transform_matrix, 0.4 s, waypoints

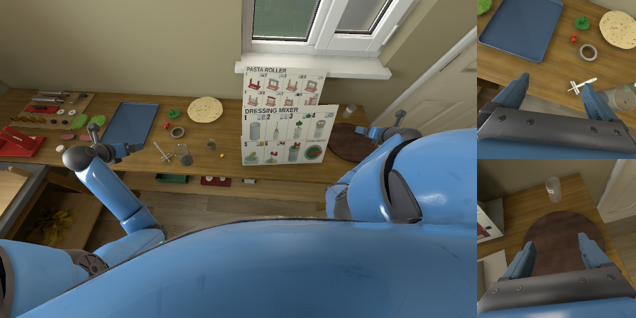R 433 -727 146, 65 -27 -71, -39 -92 0, 76. L 548 362 196, 64 -8 -76, -12 -99 0, 94. Base. Camera 91 -15 782, 45 -10 -89, -22 -98 0
right matrix: 0.652 -0.388 0.651 0.433 -0.278 -0.922 -0.270 -0.727 0.705 -0.005 -0.709 0.146; gripper: 0.076
left matrix: 0.759 -0.121 0.640 0.548 -0.092 -0.993 -0.078 0.362 0.644 0.001 -0.765 0.196; gripper: 0.094
base: 0.000 0.000 0.000

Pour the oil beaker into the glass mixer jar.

right matrix: 0.653 -0.388 0.650 0.434 -0.277 -0.922 -0.272 -0.727 0.705 -0.003 -0.710 0.146
left matrix: 0.760 -0.121 0.639 0.548 -0.091 -0.993 -0.079 0.362 0.644 0.002 -0.765 0.195
base: 0.024 0.123 -0.141
